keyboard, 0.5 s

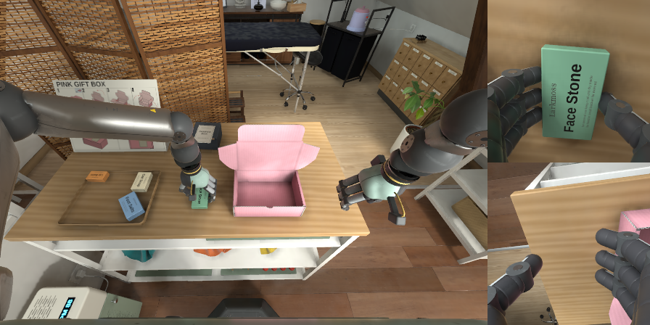R 310 457 268, 0 98 18, -100 -1 3, 53, tips 0 -36 145, 23 34 146, 0 34 146, -23 34 146. L -157 606 375, 2 100 0, -100 2 -3, 51, tips 0 37 145, 23 -32 147, 0 -32 147, -23 -32 146. Base. Head 0 49. Camera 1489, 0 75 66, 100 0 0

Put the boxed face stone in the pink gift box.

R> x1 L> r30 x15
